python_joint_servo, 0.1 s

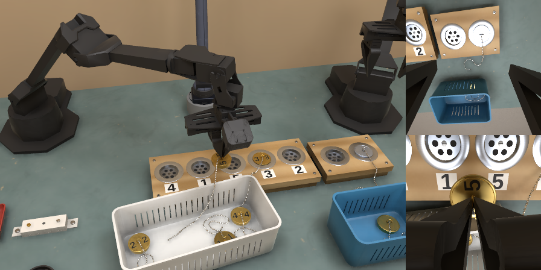R joints 61 44 42 -1 93 51, 332 14 121, 3 1 -100, -17 99 1, 1. L joints 26 -27 109 1 95 22, 257 367 260, 3 -4 -100, 7 100 -4, 66. Camera 912 -71 667, -76 6 -64, 8 100 0
right.servo_j([1.066, 0.764, 0.735, -0.018, 1.617, 0.895])
right.gripper.move(0.001)
left.servo_j([0.458, -0.474, 1.907, 0.024, 1.665, 0.390])
left.gripper.move(0.066)

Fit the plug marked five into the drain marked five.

right.servo_j([1.110, 0.780, 0.737, -0.012, 1.603, 0.730])
right.gripper.move(0.000)
